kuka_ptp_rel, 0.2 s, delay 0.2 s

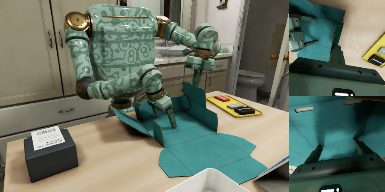R joints 40 8 -38 90 82 -117 -6, 474 -15 18, 0 38 -92, -100 0 0, 99. L joints 70 31 -59 101 119 -127 100, 486 127 144, -2 -15 -99, 10 98 -15, 0. Torso joints 307. Base. Camera 1047 -461 372, -81 49 -33, 51 86 0

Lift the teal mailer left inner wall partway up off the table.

R: PTP_REL {A1 -0.05, A2 -0.06, A3 -0.04, A4 -0.20, A5 -0.18, A6 0.20, A7 -0.19}
R: GRIP(98.8)
L: PTP_REL {A1 -4.80, A2 3.63, A3 5.15, A4 -2.97, A5 -0.11, A6 1.40, A7 -9.40}
SET_torso({t1 0.9})
